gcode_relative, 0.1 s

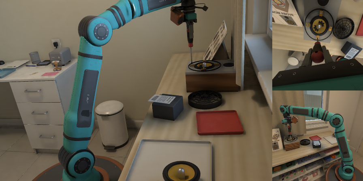R 534 597 299, 0 0 -100, 41 -91 0, 31. Camera 740 -870 641, -33 86 -39, 94 30 -13

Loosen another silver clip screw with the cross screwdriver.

G91 G1 X2.2 Y-2.7 Z2.2 A0.0 B0.0 C0.0 S21.7
